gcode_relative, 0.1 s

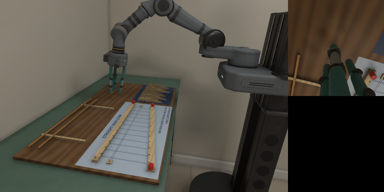R 680 63 872, 9 1 -100, -50 -86 -5, 38. Base. Camera 332 1069 1224, 17 -92 -34, -98 -20 4

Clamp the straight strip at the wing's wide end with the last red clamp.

G91 G1 X12.6 Y-21.6 Z0.1 A0.3 B-0.2 C0.0 S37.6
